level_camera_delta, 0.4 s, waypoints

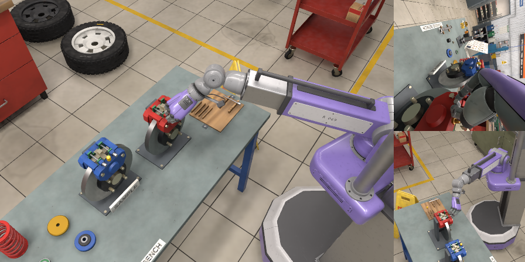R -90 947 782, -43 84 33, -61 0 -80, 0, tips 15 37 122, 16 62 122, 7 33 77, -8 28 70, -17 29 61. Base. Camera 1214, 0 79 61, 100 0 0

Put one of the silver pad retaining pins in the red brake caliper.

R504500496500500500501t500495500i499504501m500500500r499500500l501500500 B500500500
